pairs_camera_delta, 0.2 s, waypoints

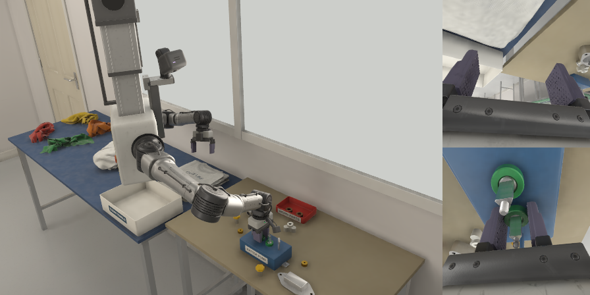R 162 360 1713, 6 89 45, -72 35 -59, 31. L -95 16 2184, 0 99 11, 91 5 -42, 94. Base. Camera 1173, -6 -89 -45

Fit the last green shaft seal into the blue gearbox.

R: position x=-1 y=+8 z=+4 rotation rx=+0.0 ry=-0.1 rz=+0.2 grip=-11 | L: position x=-1 y=+0 z=+0 rotation rx=+0.1 ry=+0.3 rz=-0.3
